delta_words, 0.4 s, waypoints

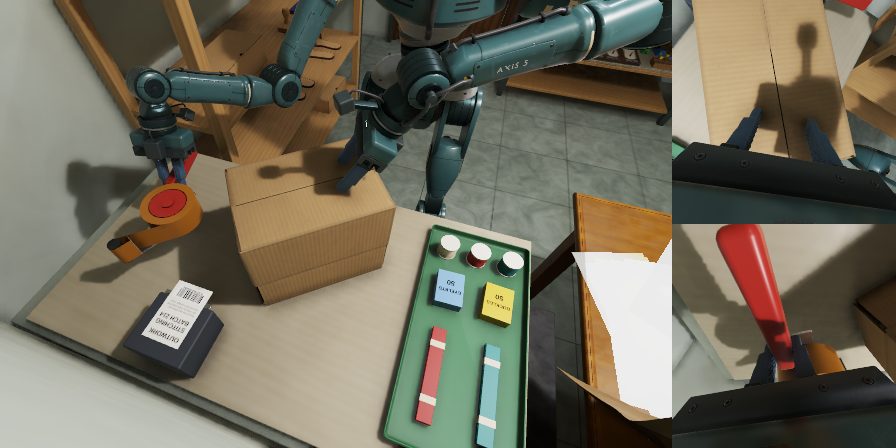R -365 549 508, -4 94 -35, 99 0 -10, 22. L 10 437 434, -51 86 1, 3 0 100, 61. Base. Camera 682, -1 81 59, 100 1 0

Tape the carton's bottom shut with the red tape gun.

R up 1 near 1 tipaway 0 close 22 L left 6 down 7 near 29 ccw 2 tipright 1 B476516483
